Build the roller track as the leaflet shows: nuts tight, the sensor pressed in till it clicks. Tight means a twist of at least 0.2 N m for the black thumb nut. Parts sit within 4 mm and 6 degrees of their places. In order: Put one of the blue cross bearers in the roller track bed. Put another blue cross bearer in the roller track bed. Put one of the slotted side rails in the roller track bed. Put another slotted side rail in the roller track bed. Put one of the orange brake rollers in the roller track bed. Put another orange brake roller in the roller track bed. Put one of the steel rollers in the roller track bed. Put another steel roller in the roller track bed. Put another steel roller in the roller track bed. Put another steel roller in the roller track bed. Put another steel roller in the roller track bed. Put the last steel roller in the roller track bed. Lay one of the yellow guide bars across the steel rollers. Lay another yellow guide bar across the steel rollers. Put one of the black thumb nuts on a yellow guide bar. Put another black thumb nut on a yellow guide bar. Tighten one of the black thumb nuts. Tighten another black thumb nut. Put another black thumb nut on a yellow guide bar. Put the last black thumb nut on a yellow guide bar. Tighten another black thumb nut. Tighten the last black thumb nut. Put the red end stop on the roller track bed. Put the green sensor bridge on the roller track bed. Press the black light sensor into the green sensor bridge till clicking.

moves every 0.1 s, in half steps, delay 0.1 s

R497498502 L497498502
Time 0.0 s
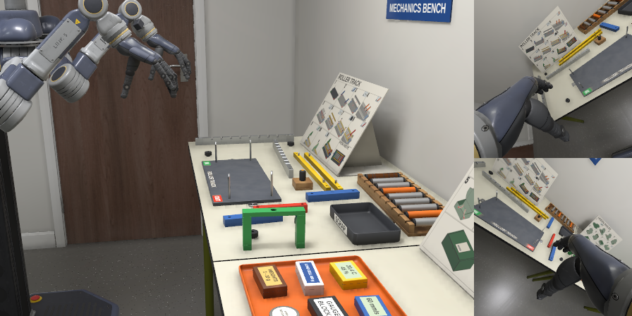C517 R445557575500600500599500515096t515488623i521606624m504606625r487607622l472604602e370557542 L443561687500600500401500485096t515512623i521394624m504394625r487393622l472396602e371561652

hold
L500498503499500498500
L504496505498500497500
L507494510496502495500e513504508
L511490512495502494500e520508513
L515488514496502491500e521508514
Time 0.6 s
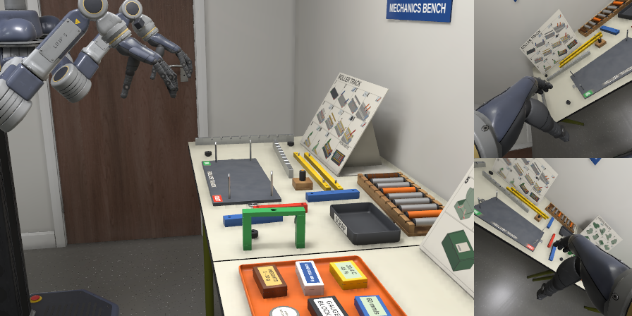C517 R445557575500600500599500515096t515488623i521606624m504606625r487607622l472604602e370557542 L445560688503600498401503486096t515512623i521394624m504394625r487393622l472396602e373561654

L518486517493502488500e523508518
L517482520492504486500e528510521
L519478523494504485500e531510525
L523474525492504483500e534512529
L523470528493506480500e537512533
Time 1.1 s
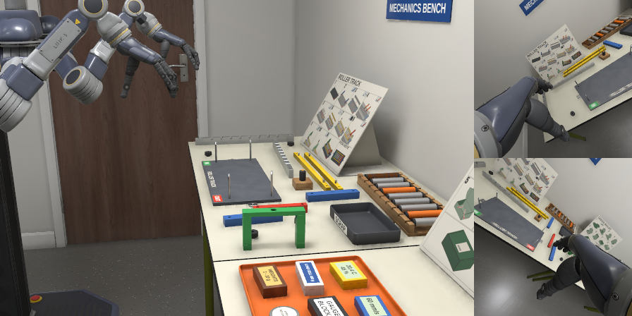C517 R445557575500600500599500515096t515488623i521606624m504606625r487607622l472604602e370557542 L452554693516598491402515488096t515512623i521394624m504394625r487393622l472396602e381564660

L521470532494508479500e537514537
L521466534495508476500e539514543
L520460537495510474500e540518550
L516458538497510472500e539518556
L511456539500512473500e536518555
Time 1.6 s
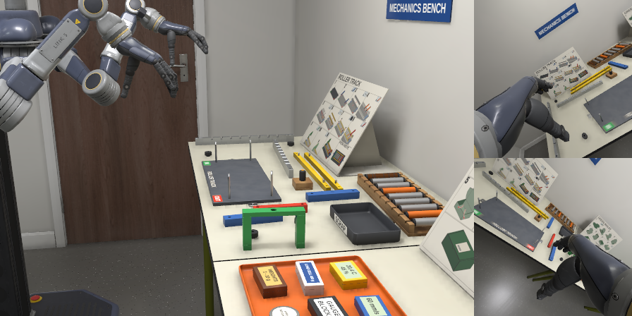C517 R445557575500600500599500515096t515488623i521606624m504606625r487607622l472604602e370557542 L459544702537592485407537496096t515512623i521394624m504394625r487393622l472396602e392568673

L506454538501514472500e535518561
L501454539503514470500e532520566
L494456539506516471500e528520569
L486456535509518471500e526520575
L480452530512518469500e522522583
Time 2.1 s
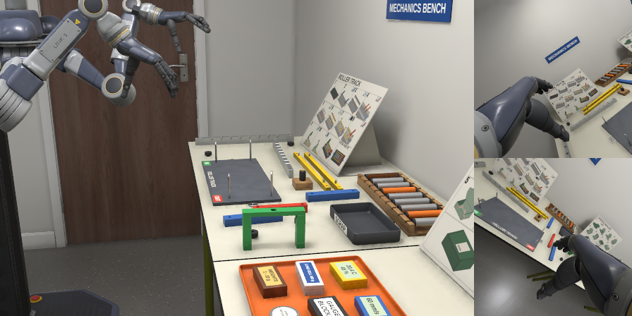C517 R445557575500600500599500515096t515488623i521606624m504606625r487607622l472604602e370557542 L460531712558579483421560512096t515512623i521394624m504394625r487393622l472396602e401573692

L476446515522516469500e516520588
L480450490528512474500e510514577
L486458468528504484500e509506558
L493468453529500489500e506500545
L496472448529498489500e505498541
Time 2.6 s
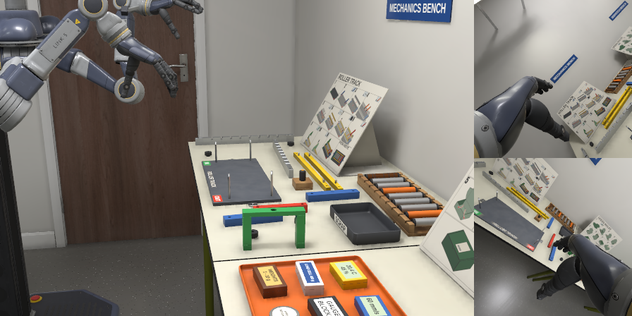C517 R445557575500600500599500515096t515488623i521606624m504606625r487607622l472604602e370557542 L457518708572569497436569535096t515512623i521394624m504394625r487393622l472396602e404576711

L495482456530500487500e504496552
L497494480534504489500e501494579
L499508508535508497500e496492602
L500524530530510503500e485492608
L500536540526510508500e474494606
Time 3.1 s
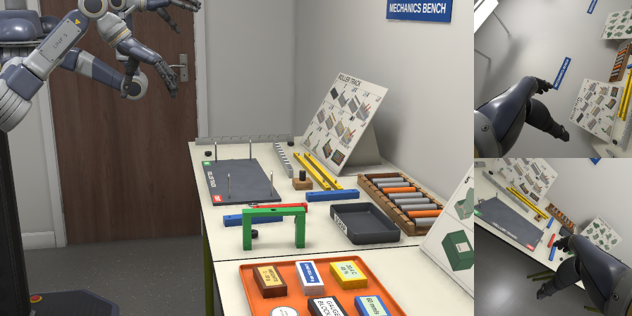C517 R445557575500600500599500515096t515488623i521606624m504606625r487607622l472604602e370557542 L457519705576563515442557558096t515512623i521394624m504394625r487393622l472396602e403573734

L497544542525510514500e466492605
L493552545525508517500e458490601
L490560550520508520500e449494595
L485566554515506524500e441494589
L479568556513504525500e436492582
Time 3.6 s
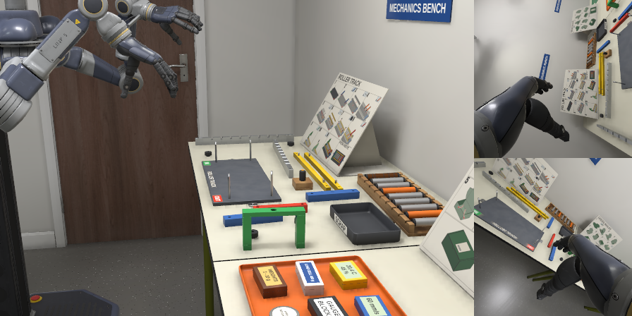C517 R445557575500600501599500515096t515488623i521606624m504606625r487607622l472604602e370557542 L455535718566571524439533572096t515512623i521394624m504394625r487393622l472396602e391571761

L473570557510504527500e432492576
L469572558506504528500e429492565
L465570556501502529500e427492556
L458568554497500530500e425490550
L454564552494500529500e423492544
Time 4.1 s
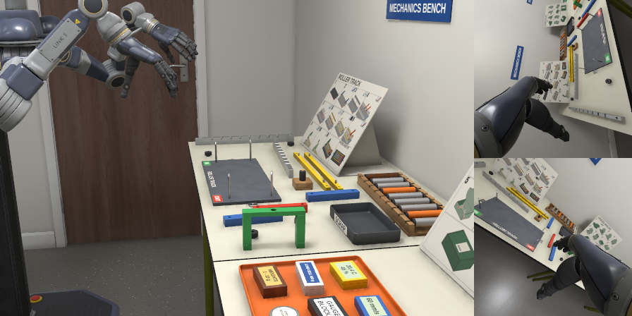C517 R445557575500600500599500515096t515488623i521606624m504606625r487607622l472604602e370557542 L445555733546585526435512575096t515512623i521394624m504394625r487393622l472396602e370569779

L451560549493498528500e427490536
L451556544492496526500e428488531
L450550540489496526500e431490524
L449544535488496524500e436490518
L451540531488496521500e438492514
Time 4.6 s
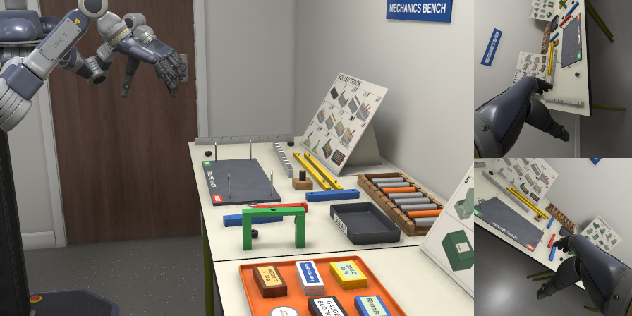C517 R445557575500600500599500515096t515488623i521606624m504606625r487607622l472604602e370557542 L431571745523596519431502572096t515512623i521394624m504394625r487393622l472396602e350567787

L453536527487494520500e443492510
L454532522486494518500e448492507
L459526518486494515500e455494503
L464520515488494514500e460494503
L468518511490496510500e466492501
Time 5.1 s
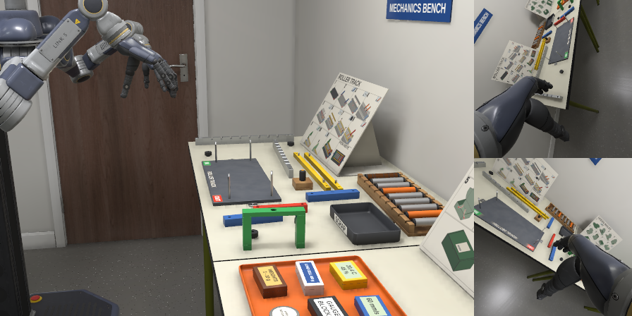C517 R445557575500600500599500515096t515488623i521606624m504606625r487607622l472604602e370557542 L419580750506600507427500568096t515512623i521394624m504394625r487393622l472396602e335565789

L472514509492496509500e470496500
L476510508490496507500e479496498
L482508506494498505500e482496499
L487506502495498504500e487498500
L491502502
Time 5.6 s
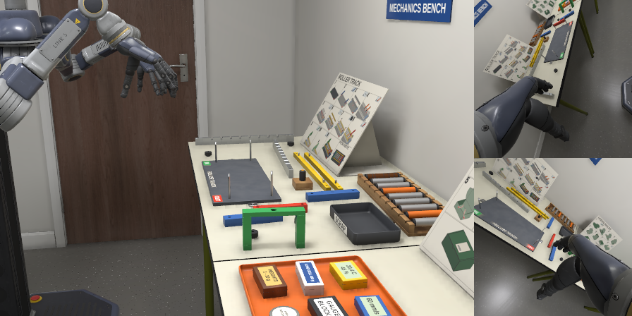C517 R445557575500600500599500515096t515488623i521606624m504606625r487607622l472604602e370557542 L413583751500600500425500566096t515512623i521394624m504394625r487393622l472396602e328565788

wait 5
L497498500
hold
hold
hold
B502499499
B507495497
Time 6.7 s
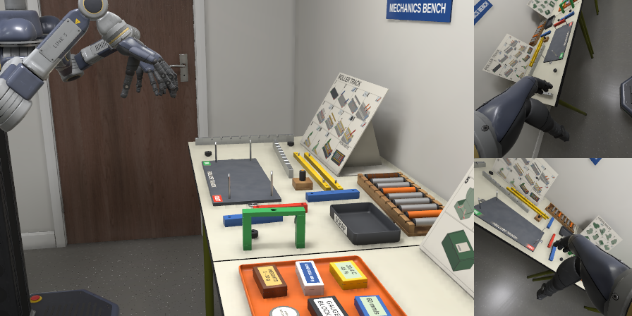C517 R445557575500600500599500515096t515488623i521606624m504606625r487607622l472604602e370557541 L413583752500600500425500566096t515512623i521394624m504394625r487393622l472396602e328565788

B515488493
B522482489
B529477486
B536472483
B541467480
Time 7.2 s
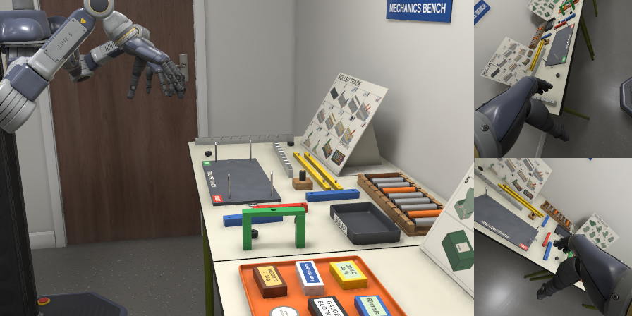C517 R454556564500600500599500511096t515488623i521606624m504606625r487607622l472604602e379557531 L429583741500600500428500569096t515512623i521394624m504394625r487393622l472396602e349565779

B545464478
B548461476
B550459475
B551458475
L496498498 B552458475
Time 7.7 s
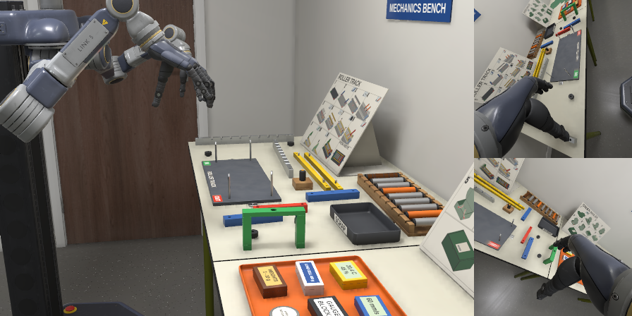C517 R474557535500600500600500502096t515488623i521606624m504606625r487607622l472604602e397557508 L465583714500600500434500575096t515512623i521394624m504394625r487393622l472396602e389565758

B551459475
B548462476
B544464478
B540467480
B536472483
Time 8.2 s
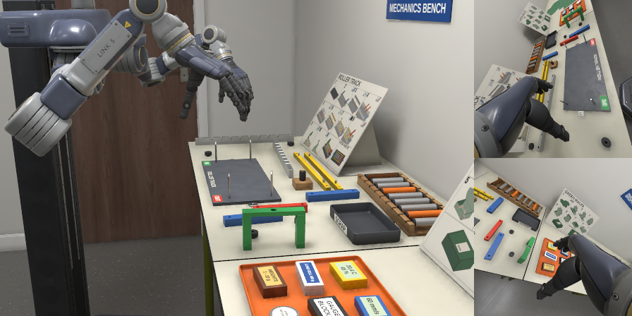C517 R491557503500600500600500493096t515488623i521606624m504606625r487607622l472604602e411557485 L498583682500600500441500581096t515512623i521394624m504394625r487393622l472396602e426565735

B530477486
B522482489
B515488492
B508495496
hold
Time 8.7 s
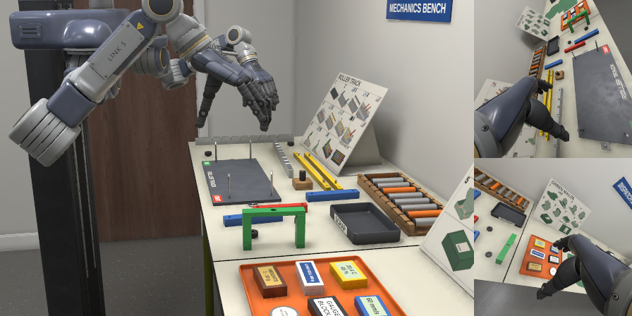C517 R498557487500600501599500489096t515488623i521606624m504606625r487607622l472604602e416557475 L513583666500600500445500584096t515512623i521394624m504394625r487393622l472396602e441565724

hold
hold
hold
hold
hold
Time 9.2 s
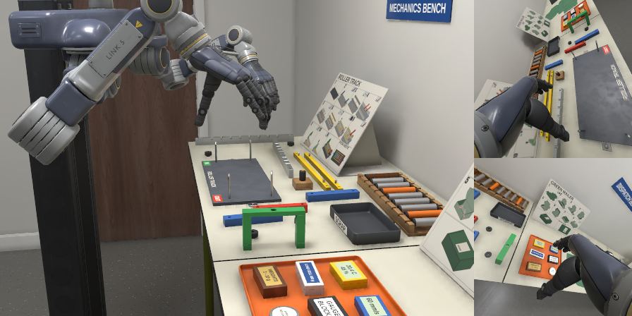C517 R498557488500600500599500489096t515488623i521606624m504606625r487607622l472604602e417557475 L513583667500600500445500584096t515512623i521394624m504394625r487393622l472396602e441565724

hold
hold
L508506487500502500500t500495501i500504501m500505500r500505500l500503502
L519516468500506500500t500489501i500512501m500512500r500512500l500509505
L532526449500510500500t500489501i500512501m500512500r500512500
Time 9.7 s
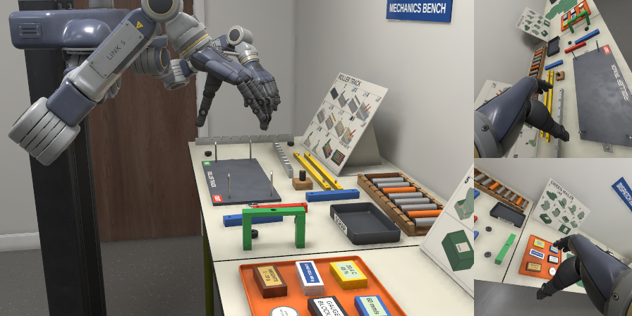C517 R498557488500600500599500489096t515488623i521606624m504606625r487607622l472604602e417557475 L515584664500600500446500584096t515509624i521397625m504396625r488396622l472397603e445565724

L543532433500512500500t500487500i500512500m500512500r500512500l501509504
L548536424499514498500t500488500i500511500m500512500r500512500l501510503e575504474
L550540423499516498500t500488500i500511500m500512500r500512500l500510502e576504468
L550540423502516499500t500488500i500511500m500512500r500512500l500508501e579506462
L549538421499514498500t500490500i500503500m500502500r500505500l500505500e577510453
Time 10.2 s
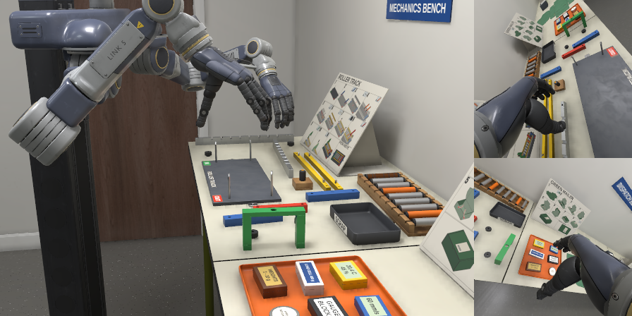C517 R498557488500600500599500489096t515488623i521606624m504606625r487607622l472604602e417557475 L528594645499600500458500591058t515490624i521417626m504416625r488416622l472414609e466566715

L550538420499514498500t500499500i500502500m500502500r500502500l500503500e572508449
L550540420499514498500t500498500i500503500m500502500r500502500l500504500e571506442
L550540420499516498500t501485498i500511499m500507499e568506437
L552538422499516498500t500499500i500502500m500503500e564504432
L552538422500514497500
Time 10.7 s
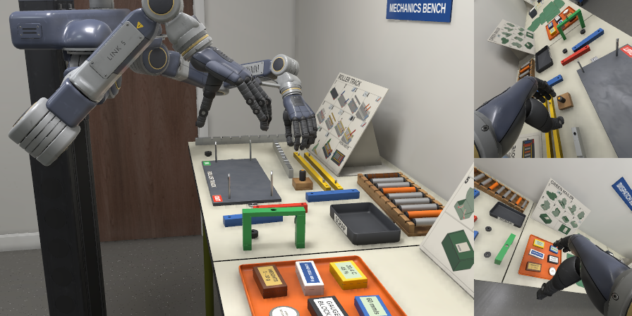C517 R498557488500600500599500489096t515488623i521606624m504606625r487607622l472604602e417558475 L543606622499600500472500596037t516478624i521426625m504423625r488422622l473420609e485568699

L552538422500514497500
L552538422499514498500
L550538423499514498500t500501500
L546536428499514498500
L542534436499512498500
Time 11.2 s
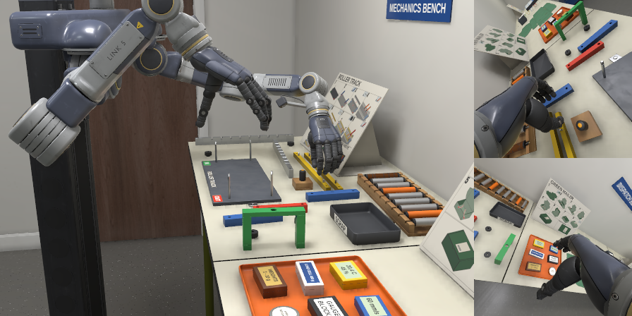C517 R498557488500600500599500489096t515488623i521606624m504606625r487607622l472604602e416557475 L557617600499600500485499599046t515484624i521423626m504423625r488422622l473420609e499568673

L529530459498508497500
L516524481498504497500
L506512495499502498500
hold
hold
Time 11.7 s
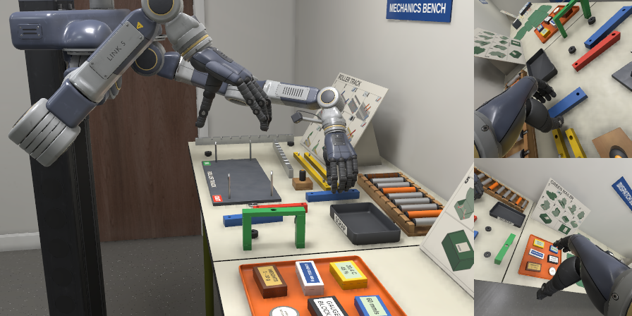C517 R498557488500600500599500489096t515488623i521606624m504606625r487607622l472604602e416557475 L563624592499600500491500600046t515484624i521423626m504423625r488422622l473420609e501569662

hold
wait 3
L498498504
hold
hold
hold
